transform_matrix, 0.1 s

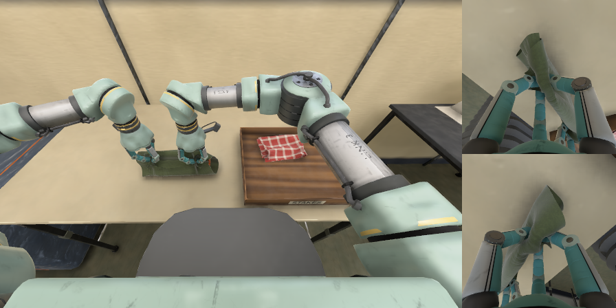R 448 125 83, 0 0 -100, -100 2 0, 11, tips 0 -20 144, 4 4 143, -14 6 143. L 451 294 83, 0 0 -100, 100 -1 0, 6, tips 0 17 144, 4 -1 144, -12 -4 144. Base. Head 0 50. Camera 104 3 528, 64 0 -77, 0 -100 0
right matrix: -0.016 -1.000 0.002 0.448 -1.000 0.016 -0.004 0.125 0.004 -0.002 -1.000 0.083; gripper: 0.011; thumb: 0.000 -0.020 0.144; index: 0.004 0.004 0.143; middle: -0.014 0.006 0.143
left matrix: 0.015 1.000 -0.004 0.451 1.000 -0.015 -0.002 0.294 -0.002 -0.004 -1.000 0.083; gripper: 0.006; thumb: 0.000 0.017 0.144; index: 0.004 -0.001 0.144; middle: -0.012 -0.004 0.144
base: 0.000 0.000 0.000
head: -0.001 0.871

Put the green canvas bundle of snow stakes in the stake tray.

right matrix: -0.017 -1.000 0.002 0.447 -1.000 0.017 -0.004 0.124 0.004 -0.002 -1.000 0.109; gripper: 0.000; thumb: 0.000 -0.014 0.142; index: -0.003 -0.001 0.139; middle: -0.006 0.004 0.140
left matrix: 0.015 1.000 -0.003 0.451 1.000 -0.015 -0.002 0.294 -0.002 -0.003 -1.000 0.108; gripper: 0.000; thumb: 0.000 0.013 0.142; index: -0.005 0.003 0.138; middle: -0.001 -0.001 0.139
